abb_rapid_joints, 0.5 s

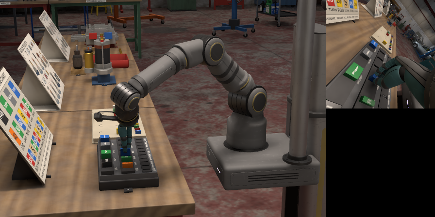R joints -32 38 1 75 -28 93 138, 470 154 55, 3 0 -100, -17 -98 0, 3, tips 12 30 104, 21 44 106, 4 47 105. Torso joints 444. Base. Camera 534 1672 628, -11 -95 -29, -99 12 -1
MoveAbsJ [-31.7,37.7,1.0,74.9,-28.0,92.9,138.4], vmax, fine, tool0;
g_MoveTo 2.8;
Set_thumb [12.1,30.2,104.5];
Set_index [20.7,44.2,105.5];
Set_middle [3.9,47.1,104.8];
Set_torso [443.7];
Set_base [0.0,0.0,0.0];

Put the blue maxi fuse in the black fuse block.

MoveAbsJ [-31.8,39.0,0.9,75.6,-27.9,91.1,139.2], vmax, fine, tool0;
g_MoveTo 0.0;
Set_thumb [18.9,62.2,87.1];
Set_index [15.6,28.3,96.8];
Set_middle [4.2,33.9,97.9];
Set_base [0.1,0.2,0.0];
